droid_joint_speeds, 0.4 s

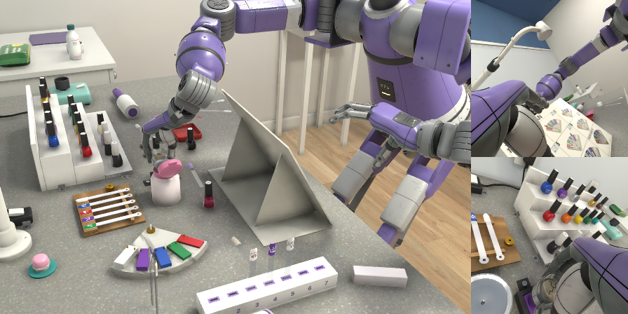R joints 122 28 -109 81 60 -89 122, 620 -209 62, 1 0 -100, 44 -90 1, 35, tips 15 21 124, 24 70 125, 6 71 125, -10 40 60. L joints 30 50 15 117 127 -74 -52, 384 192 209, 5 -69 -73, -22 70 -68, 96, tips 15 12 123, 21 -106 124, 4 -106 125, -13 -107 122. Torso joints 353. Base. Camera 1064 688 613, -53 -70 -48, -80 60 1

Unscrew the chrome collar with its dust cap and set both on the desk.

[0.16, 0.60, -0.17, 0.57, -0.35, 1.20, -1.51, 0.79, -0.002, -0.007, 0.001, 0.002, 0.004, 0.001, 0.000, 0.000, 0.000, 0.000, 0.002, -0.004, 0.01, 0.01, 0.01, 0.01, 0.01, 0.00, 0.01, 0.00, 0.000, 0.000, 0.000, 0.000, 0.000, 0.000, 0.000, 0.000, 0.000, 0.000, 0.000, 0.000, -0.006, 0.000, 0.000, 0.000]
